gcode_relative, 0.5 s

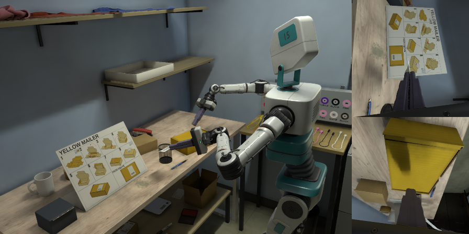R 625 -40 142, 21 68 -71, -95 30 1, 0. L 523 360 176, 88 38 -28, 30 2 95, 0. Base. Camera -276 1493 850, 53 -78 -35, -84 -54 -5

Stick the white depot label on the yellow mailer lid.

T1 G91 G1 X23.9 Y0.0 Z0.0 A-0.1 B-0.5 C-0.2 S0.0
T2 G91 G1 X12.6 Y-122.3 Z7.8 A1.5 B-2.8 C-2.5 S0.2
